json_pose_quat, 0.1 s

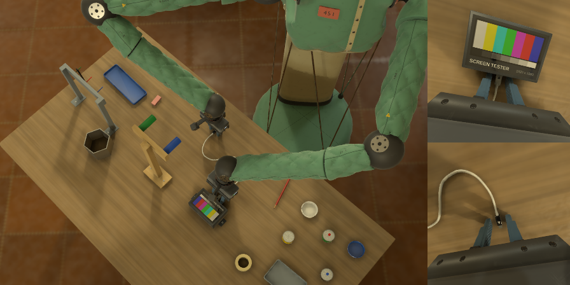R 377 -413 13, 0 0 -100, -64 -77 0, 30. L 651 -377 21, 20 -16 -97, -62 -78 0, 30. Camera 1173 -274 1787, -39 -7 -92, -8 100 -4
{"right": {"position": [0.377, -0.413, 0.013], "rotation": [0.002, 0.940, -0.341, -0.001], "gripper": 0.030}, "left": {"position": [0.651, -0.377, 0.021], "rotation": [0.045, 0.936, -0.328, 0.121], "gripper": 0.030}}

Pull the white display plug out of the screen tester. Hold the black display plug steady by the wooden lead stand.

{"right": {"position": [0.378, -0.413, 0.013], "gripper": 0.000}, "left": {"position": [0.651, -0.376, 0.021], "gripper": 0.000}}
